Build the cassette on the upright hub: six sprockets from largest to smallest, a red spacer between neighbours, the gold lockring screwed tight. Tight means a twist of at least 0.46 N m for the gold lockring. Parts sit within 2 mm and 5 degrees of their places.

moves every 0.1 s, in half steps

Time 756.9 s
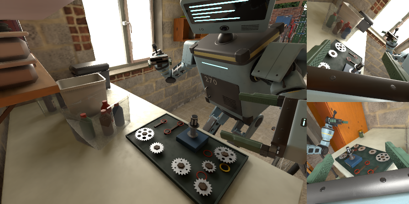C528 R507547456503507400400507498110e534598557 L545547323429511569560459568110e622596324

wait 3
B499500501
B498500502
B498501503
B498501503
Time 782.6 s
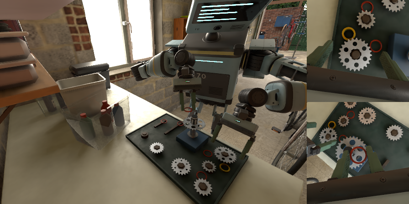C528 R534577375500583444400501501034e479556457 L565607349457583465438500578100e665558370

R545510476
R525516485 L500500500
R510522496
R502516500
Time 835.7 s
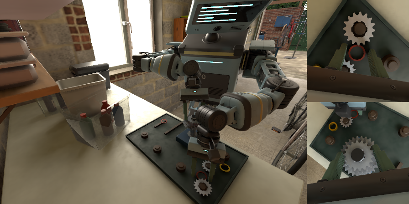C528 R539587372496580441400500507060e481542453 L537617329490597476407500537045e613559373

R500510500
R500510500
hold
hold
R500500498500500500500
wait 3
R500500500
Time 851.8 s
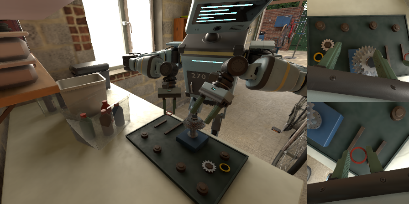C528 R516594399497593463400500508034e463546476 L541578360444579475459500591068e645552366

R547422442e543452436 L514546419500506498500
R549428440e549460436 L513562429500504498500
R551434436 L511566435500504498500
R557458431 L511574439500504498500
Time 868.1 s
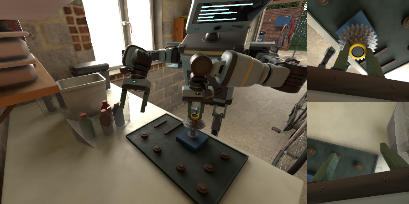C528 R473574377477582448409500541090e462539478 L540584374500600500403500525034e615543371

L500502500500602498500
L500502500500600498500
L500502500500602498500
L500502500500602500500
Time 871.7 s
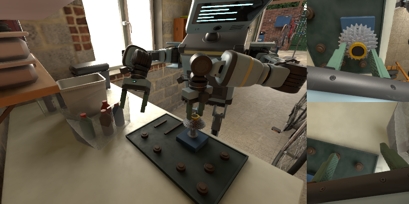C528 R473574377477582448409500541090e462539478 L540584374500600500590500544049e615543371

L500500500500396502500
L500500500500394500500
L500500500500392500500
L500500500500394500500
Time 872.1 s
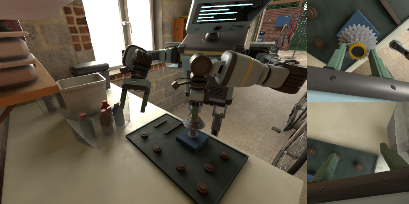C528 R473574377477582448409500541090e462539478 L540584374500600500530500595049e615543371

L502500500500394502500
L500500500500394502500e504494498
L500500500500394500500
L500498500502394500500
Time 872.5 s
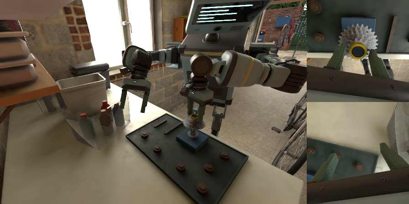C528 R473574377477583448409500541090e462539478 L540585374500600499443501582049e615543371

L500498500500394500500
L500500500500392500500
L500500500500394500500
L500500500500394500500
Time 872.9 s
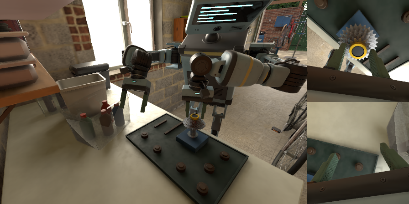C528 R473574377477582448409500541090e462539478 L540584374500600500403500525049e615543371

L500500500500394500500
L500500500500394502500
L500500500500392502500
L500500500500394500500
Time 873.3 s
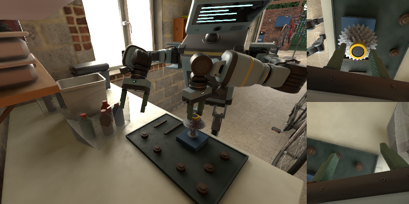C528 R473574377477582448409500541090e462539478 L540584374500600500416500446049e615543371

L500500500502410500474
L500500500500482500500
L500500500500562500500
L500500500500598500500
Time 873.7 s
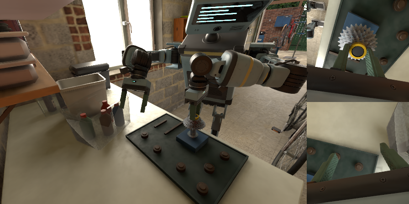C528 R473574377477582448409500541090e462539478 L540584374500600500439500421035e615543371

L500500500500606500500
L500500500500606500500
L500500500500606500500
L500500500498606500500
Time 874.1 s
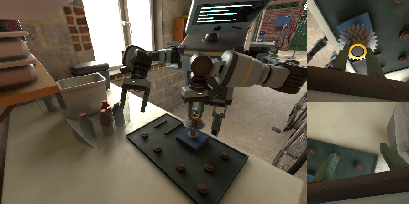C528 R473574377477582448409500541090e462539478 L540584374500600500400500499034e615544371

L500500500498604500500
L500500500500604498500
L500500500500604498500
L500500500498604500500e502492500
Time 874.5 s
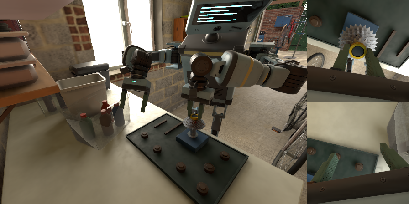C528 R473574377477582448409500541090e462539478 L540584374500600500429500571034e615544371

L500500500498604500500
L500500500498606498500
L500500500498606498500
L500500500498606500500
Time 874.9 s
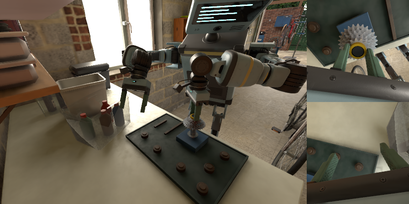C528 R473574377477582448409500541090e462539478 L540584374500600500501500600034e615543371

L500500500498606500500
L500500500498604500500
L500502500498604500500
L500502500498604500500
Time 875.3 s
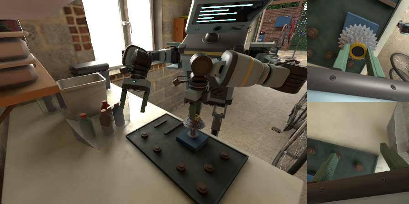C528 R473574377477582448409500541090e462539478 L540584374500600500572500569034e615543371

L500502500498606500500
L500502500500604500500
L500502500500604500500
L500502500500606500500
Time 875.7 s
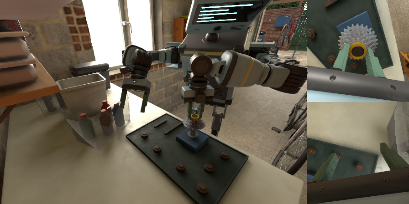C528 R473574377477582448409500541090e462539478 L540584374500600500600500496034e615543371

L500502500500604500500
L500502500500604500500
L500502500500604500500
L500502500500604500500
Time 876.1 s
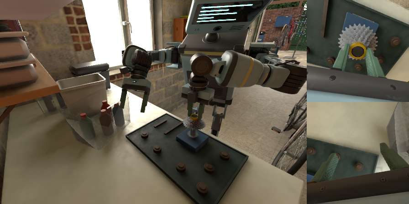C528 R473574377477582448409500541090e462539478 L540584374500600500567500426034e615544371

L500502500500598500500
L500502500500560500500
L500502500500520500500
L500502500500504500500
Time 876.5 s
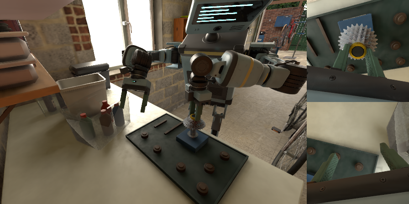C528 R473574377477582448409500541090e462539478 L540584374500600500527500404034e615544371

hold
hold
L500502500500454500514
L500502500500410500500
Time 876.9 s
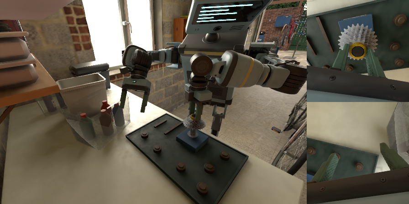C528 R473574377477582448409500541090e462539478 L540584374500600500530500405036e615544371

L500500500500396500500
L500498500500396500500
L500498500500394500500
L500500500500396500500e502492500
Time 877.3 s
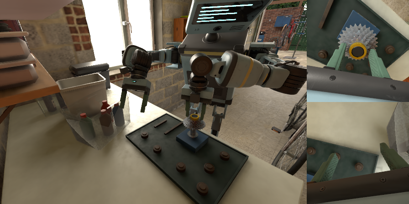C528 R473574377477582448409500541090e462539478 L540584374500600500593500463048e615544371

L500500500500396500500
L500498500500396502500
L500500500500396502500
L500500500500396500500
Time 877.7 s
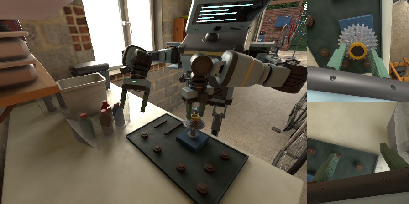C528 R473574377477582448409500541090e462539478 L540584374500600500591500541048e616543371

L500500500500396500500
L500500500500396500500
L500500500500396502500
L500500500500396502500
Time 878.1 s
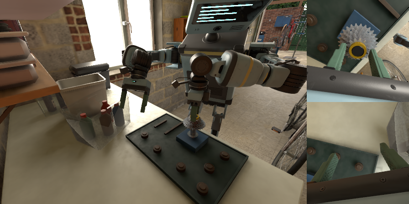C528 R473574377477582448409500541090e462539478 L540584374500600500534500594048e615543371

L500500500500396500500
L500500500500396500500
L500500500500396500500
L500500500500398500500
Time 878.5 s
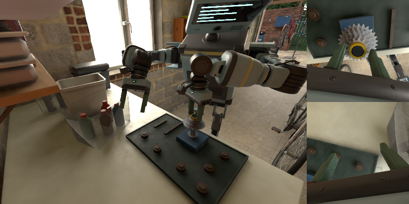C528 R473574377477582448409500541090e462539478 L540584374500600500457500590048e615544371

L500500500500396500500e502494500
L500500500500394500500
L500498500500394502500
L500500500500396502500
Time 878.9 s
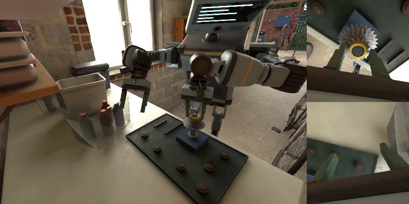C528 R473574377477582448409500541090e462539478 L540584374500600500405500532048e615543371

L500500500500396500500
L500500500502396500500
L500500500502396500500
L500500500500398500500
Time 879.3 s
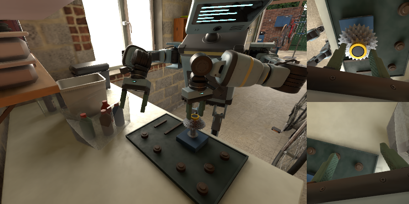C528 R473574377477582448409500541090e462539478 L540584374500600500411500455048e615543371

L500500500500396500500
L500500500500402500500
L500500500500438500500
hold
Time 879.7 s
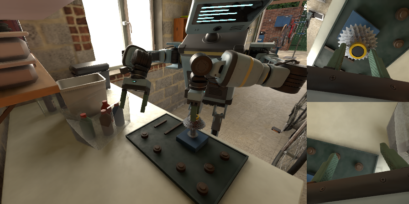C528 R473574377477582448409500541090e462539478 L540584374500600500457500409048e615543371

L500500500500498500500
L500500500500500500474
hold
hold
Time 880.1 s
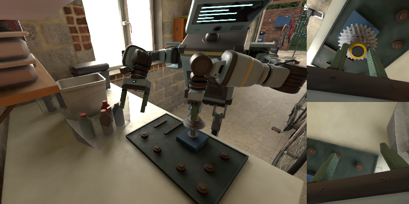C528 R473574377477582448409500541090e462539478 L540584374500600500459500409035e615543371

hold
hold
hold
L500500500500546500500
L500500500500594500500
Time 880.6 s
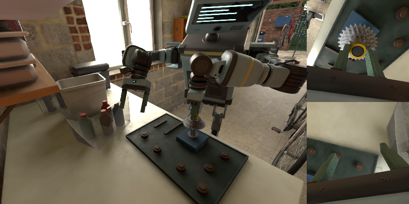C528 R473574377477582448409500541090e462539478 L540584374500600500446500416034e615543371

L500500500500608500500
L500500500500608500500
L500500500500608500500
L500500500500608500500
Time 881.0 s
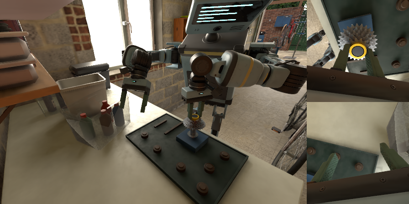C528 R473574377477582448409500541090e462539478 L540584374500600500401500483034e615544371

L500500500500608500500
L500500500498610500500
L500500500498608500500
L500500500500608498500
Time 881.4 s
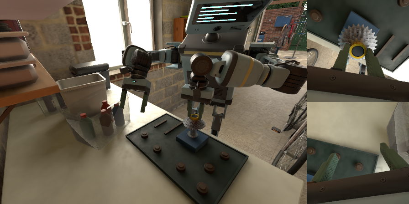C528 R473574377477582448409500541090e462539478 L540584374500600500421500561034e615544371

L500500500500608498500
L500500500498608500500e502492500
L500500500498608500500
L500500500500610500500
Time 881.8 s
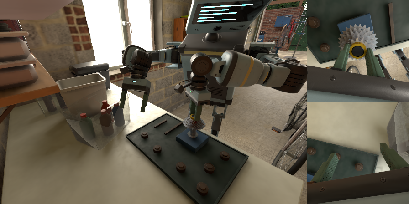C528 R473574377477582448409500541090e462539478 L540584374500600500491500600034e616543371

L500500500500608498500
L500500500500610498500
L500500500500610500500
L500500500500606500500
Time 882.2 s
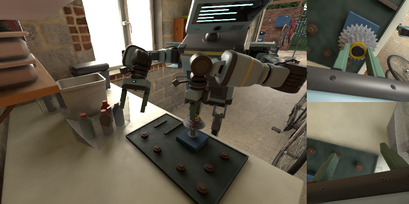C528 R473574377477582448409500541090e462539478 L540584374500600500568500574034e615543371

L500500500500588500500
L500500500500570500500
L500500500500562500500
L500500500500560500500
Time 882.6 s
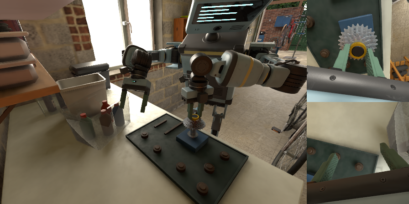C528 R473574377477582448409500541090e462539478 L540584374500600500597500524034e615543371

L500500500500562500500
L500500500500562500500
L500500500500560500500
L500500500500560500500
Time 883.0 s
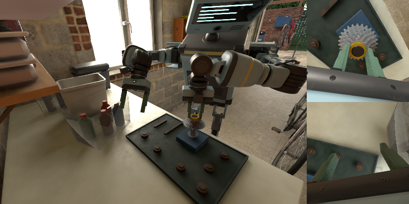C528 R473574377477582448409500541090e462539478 L540584374500600500597500477034e615543371

L500500500500560500500
L500500500500560500500
L500500500500562500500
L500500500500562500500
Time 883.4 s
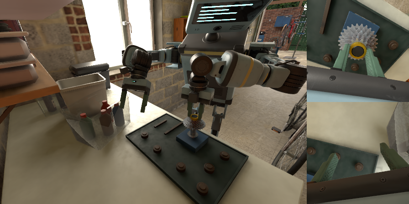C528 R473574377477582448409500541090e462539478 L540584374500600500577500436034e615544371

L500500500500560500500
L500500500500560500500
L500500500500562500500
L500500500500556500500
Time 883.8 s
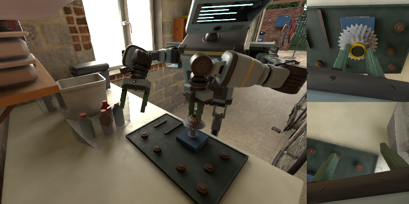C528 R473574377477582448409500541090e462539478 L540584374500600501540501408034e615544371

L500500500500534500500
hold
hold
L500500500500454500500
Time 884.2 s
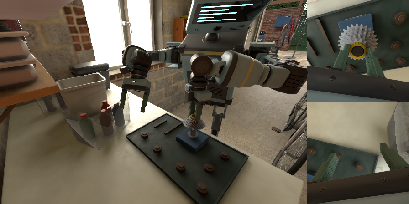C528 R473574377477582448409500541090e462539478 L540584374500600501526501403034e615544371

L500500500500416500500
L500502500500438500500
hold
L500502500500496500500
